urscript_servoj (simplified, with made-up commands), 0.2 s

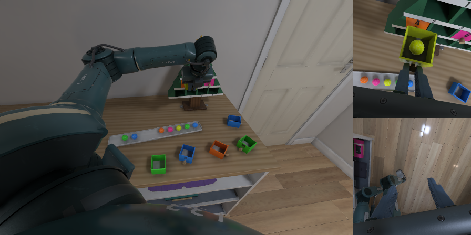R joints 19 125 -42 134 104 -56 36, 248 -420 118, -1 0 -100, -26 -97 1, 60. L joints 97 55 -89 101 -117 97 -90, 537 348 211, 35 39 -85, 74 -68 -1, 12. Torso joints 405. Base. Head 41 41. Camera 93 55 491, 57 50 -65, 66 -75 0
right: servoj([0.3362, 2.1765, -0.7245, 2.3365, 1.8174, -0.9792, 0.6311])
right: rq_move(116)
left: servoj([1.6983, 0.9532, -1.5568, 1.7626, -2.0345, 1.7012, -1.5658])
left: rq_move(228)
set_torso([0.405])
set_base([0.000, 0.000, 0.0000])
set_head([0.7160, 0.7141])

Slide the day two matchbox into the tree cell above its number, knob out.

right: servoj([0.3381, 2.1784, -0.7258, 2.3384, 1.8183, -0.9783, 0.6310])
left: servoj([1.7158, 0.8722, -1.5464, 1.6150, -2.0365, 1.6931, -1.6228])
left: rq_move(235)
set_base([0.000, 0.000, 0.0001])
